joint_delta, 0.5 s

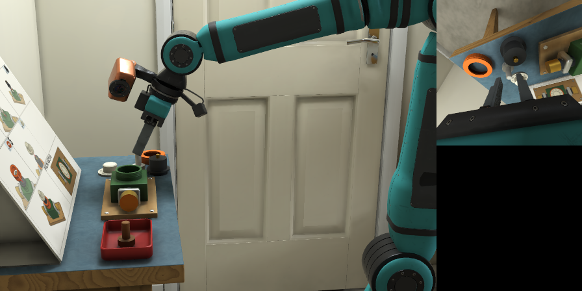R joints -9 -11 115 0 50 0, 628 87 933, 42 7 -90, -15 99 0, 30. Camera 245 1360 1344, 16 -94 -30, -99 -16 0

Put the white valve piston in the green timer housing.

R500504505500492501470
